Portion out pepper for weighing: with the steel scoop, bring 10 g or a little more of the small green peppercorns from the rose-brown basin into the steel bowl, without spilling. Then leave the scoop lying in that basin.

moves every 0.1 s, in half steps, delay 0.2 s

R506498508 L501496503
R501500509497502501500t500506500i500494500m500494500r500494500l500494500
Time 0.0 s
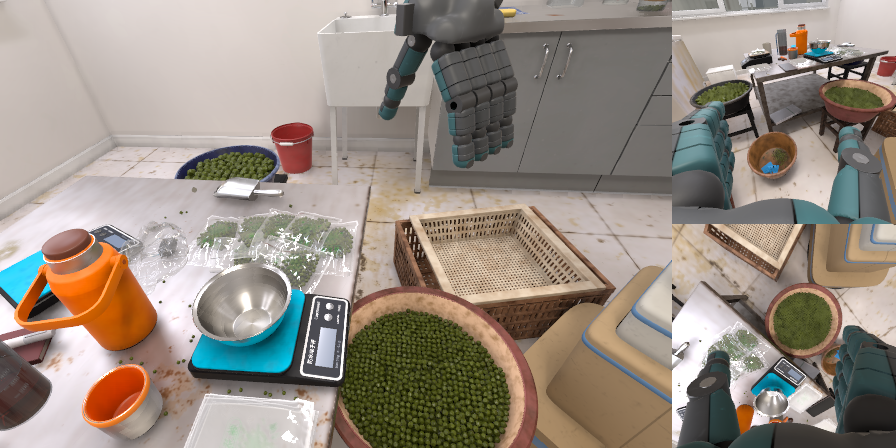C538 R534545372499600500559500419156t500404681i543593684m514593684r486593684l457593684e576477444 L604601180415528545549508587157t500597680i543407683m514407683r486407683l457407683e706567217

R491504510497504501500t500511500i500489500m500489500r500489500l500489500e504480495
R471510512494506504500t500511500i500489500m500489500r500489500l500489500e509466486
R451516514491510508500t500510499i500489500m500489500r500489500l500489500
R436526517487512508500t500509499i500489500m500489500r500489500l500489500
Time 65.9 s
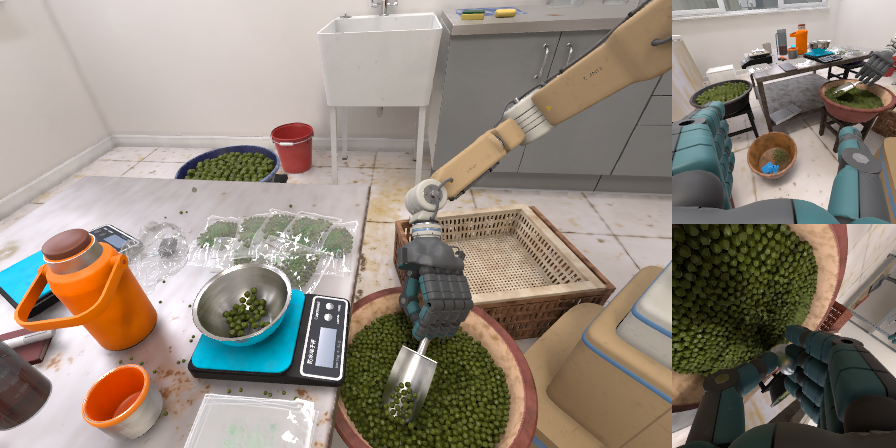C538 R539644351495567426556440443008t500479679i543512683m514513683r486513683l457512683e610575442 L604601180415528545549508587157t500597680i543407683m514407683r486407683l457407683e706567217

hold
hold
hold
hold
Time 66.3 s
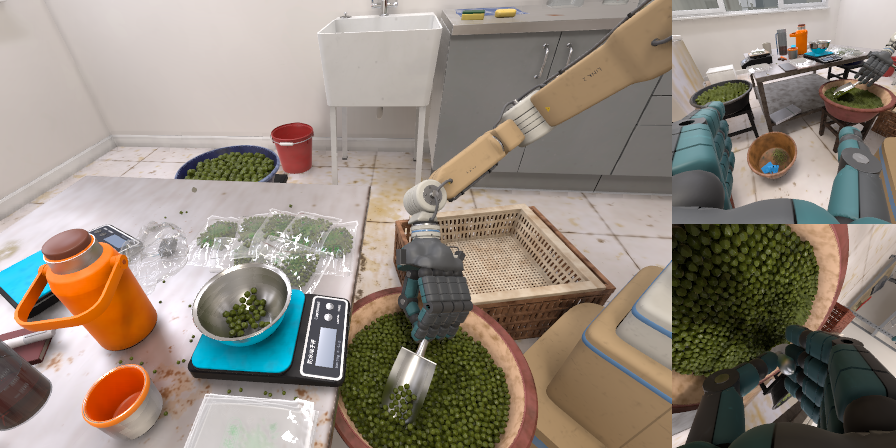C538 R539645351495567426556440442008t500479679i543512683m514513683r486513683l457512683e610575442 L604601180415528545549508587157t500597680i543407683m514407683r486407683l457407683e706567217

R499498502
R496498501
hold
hold
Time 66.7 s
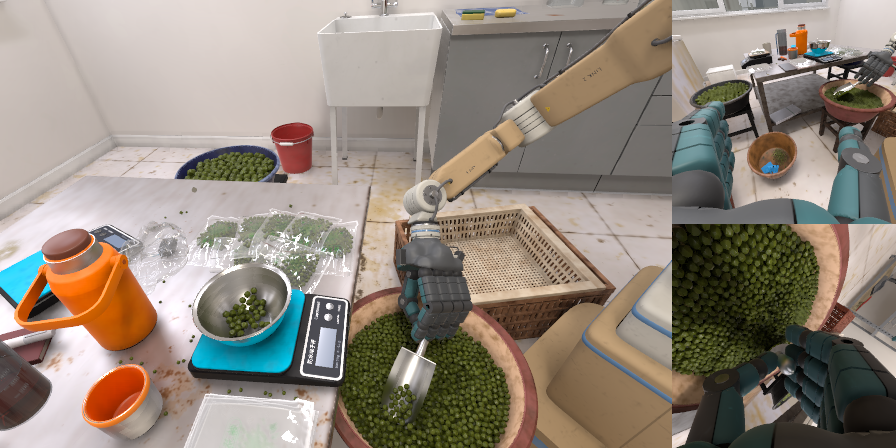C538 R539645351495567426556440442008t500479679i543512683m514513683r486513683l457512683e610575442 L604601180415528545549508587157t500597680i543407683m514407683r486407683l457407683e706567217

hold
hold
hold
hold
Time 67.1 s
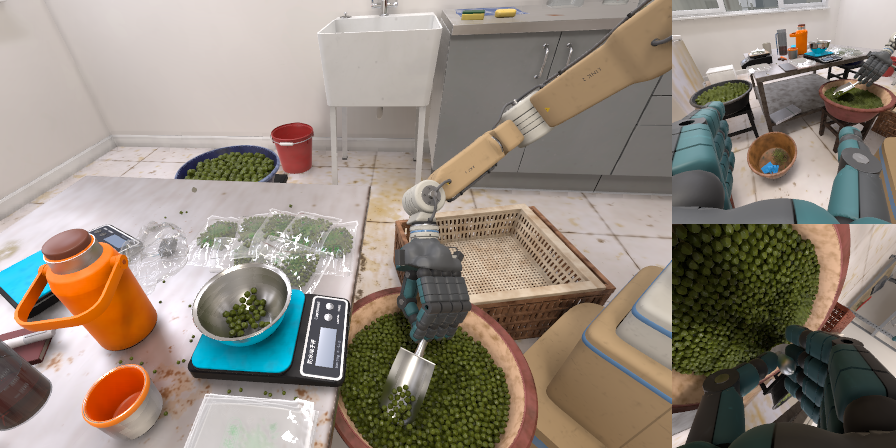C538 R539645351495567426556440442008t500479679i543512683m514513683r486513683l457512683e609575442 L604601180415528545549508587157t500597680i543407683m514407683r486407683l457407683e706567217

hold
hold
hold
hold
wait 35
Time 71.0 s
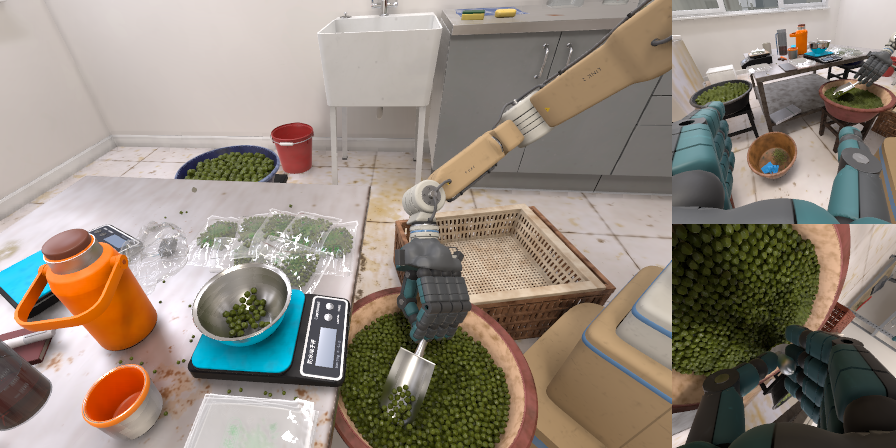C538 R539645351495567426556440442008t500479679i543512683m514513683r486513683l457512683e609575442 L604601180415528545549508587157t500597680i543407683m514407683r486407683l457407683e706567217

hold
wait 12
R506500502t500521491m500495499r500490496
R512504502t500517493i500493497m500497499r500492496l500493497
R518512502t500514495i500494498m500498500r500493497l500494498
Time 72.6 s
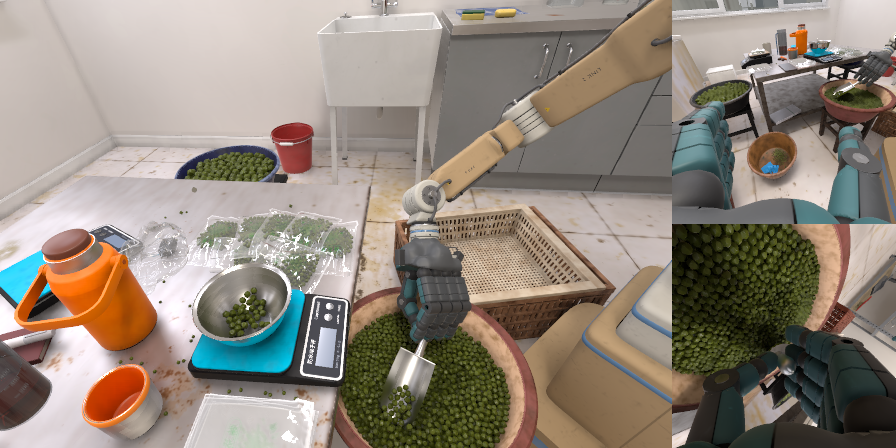C538 R539645351495567426556440442008t500479679i543512683m514513683r486513683l457512683e609575442 L604601180415528545549508587157t500597680i543407683m514407683r486407683l457407683e706567217

R523518501t500512495i500495498m500499500r500494497l500495498
R528522503t500511496i500495498l500495498
R531526502t500510496i500496498m500499500r500494497l500496498
R530528499t500509497
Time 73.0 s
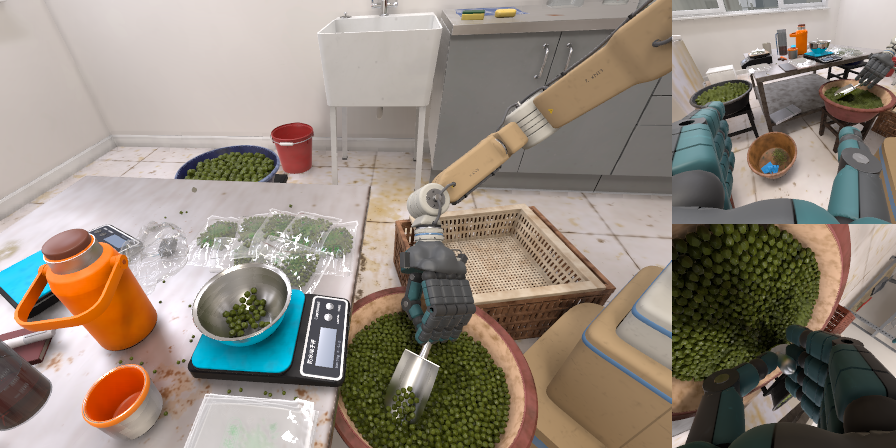C538 R542648351495567426556440442009t500478679i543513683m514513683r486513683l457513683e612577441 L604601180415528545549508587157t500597680i543407683m514407683r486407683l457407683e706567217

R528528497
R527528494t500506498i500497499m500500501r500495498l500497499
R527530494t500504499
R526532492i500497499r500495498l500497499
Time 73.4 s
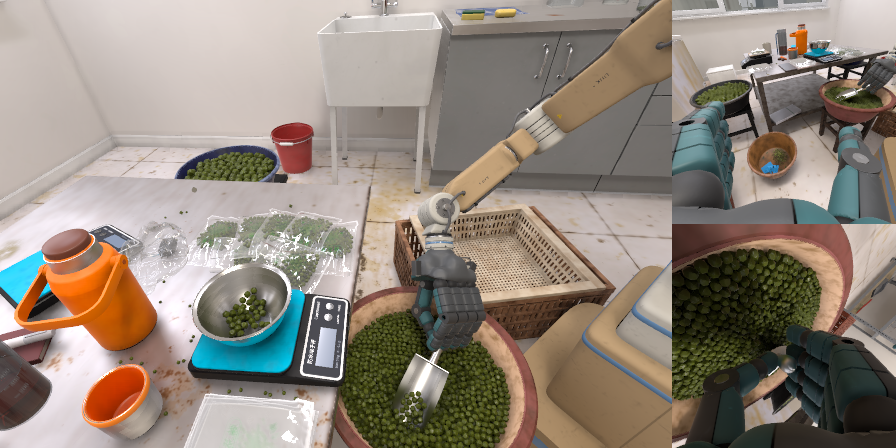C538 R548654351495567426556440442010t500479679i543514683m514514683r486514683l457514683e619580440 L604601180415528545549508587157t500597680i543407683m514407683r486407683l457407683e706567217

R523532488
R519528487
R516524488
R511518491t500508498m500499500
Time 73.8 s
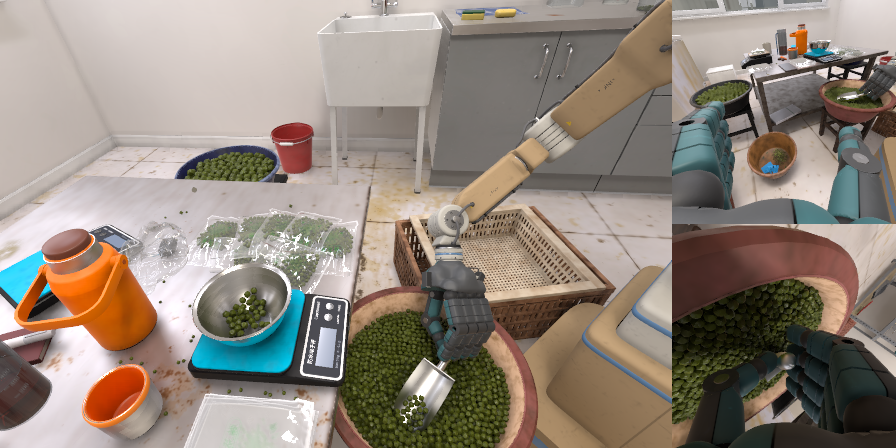C538 R554662349495567426556440442011t500477679i543514683m514514684r486514683l457514683e625585434 L604601180415528545549508587157t500597680i543407683m514407683r486407683l457407683e706567217

R508512494i500496498l500496498
Rt500509497r500494497
Rm500495498r500495498
hold
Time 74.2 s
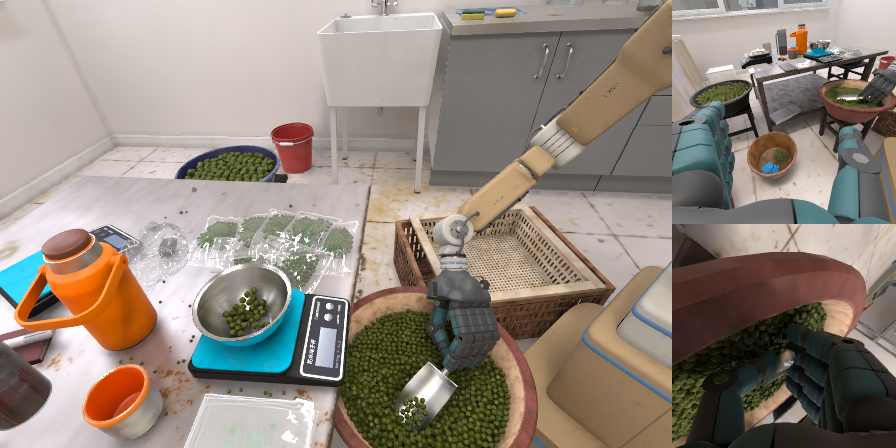C538 R557666348495567426556440442012t500477679i543514683m514515683r486514683l457514683e626586432 L604601180415528545549508587157t500597680i543407683m514407683r486407683l457407683e706567217

hold
R500498500
hold
hold
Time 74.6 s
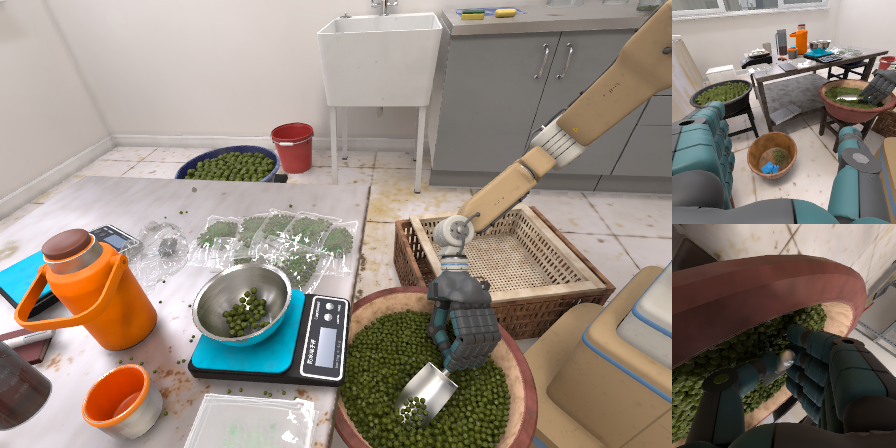C538 R557666348495567426556441442011t500477679i543514683m514514683r486514683l457514683e626586432 L604601180415528545549508587157t500597680i543407683m514407683r486407683l457407683e706567217

hold
hold
hold
hold
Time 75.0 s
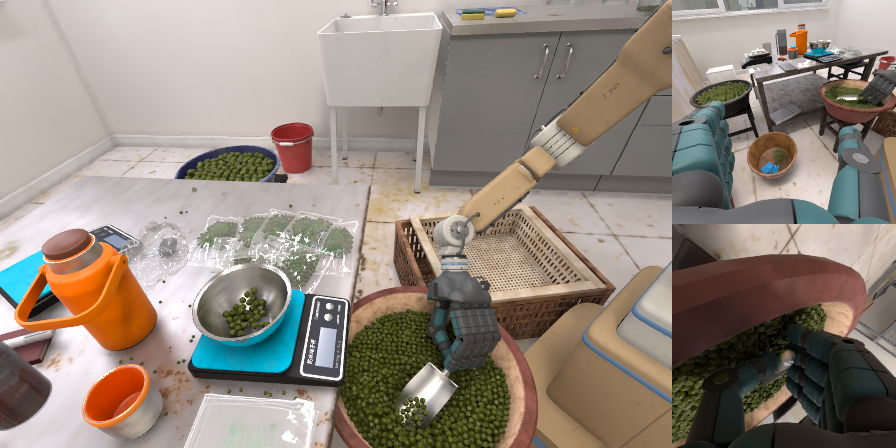C538 R557666348495567426556441442011t500477679i543514683m514514683r486514683l457514683e626586432 L604601180415528545549508587157t500597680i543407683m514407683r486407683l457407683e706567217

hold
hold
hold
hold
